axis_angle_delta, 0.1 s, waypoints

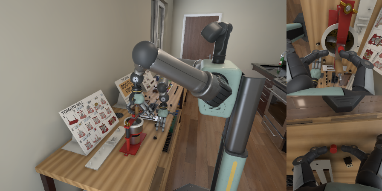R 364 -139 2, 0 0 -100, -1 100 0, 32, tips 0 -26 129, 23 102 129, 0 24 131, -23 103 129. L 476 146 215, 2 0 -100, 100 0 2, 25, tips 0 22 130, 23 -103 129, 0 -21 131, -23 -102 129. Base. Camera 157 950 676, 30 -88 -36, -95 -33 1

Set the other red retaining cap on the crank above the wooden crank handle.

right position: 0.0 0.1 0.0; rotation: 0.72 -0.70 0.00 0.5; gripper: 3.3; thumb: 0.0 0.0 0.0; index: 0.0 0.0 0.0; middle: 0.0 0.1 0.0; ring: 0.0 0.0 0.0
left position: -0.3 0.1 -1.2; rotation: 0.08 1.00 -0.05 1.3; gripper: 2.9; thumb: 0.0 0.4 0.6; index: 0.0 0.0 0.0; middle: 0.0 0.0 0.0; ring: 0.0 0.1 0.1
base: 0.0 0.0 0.0
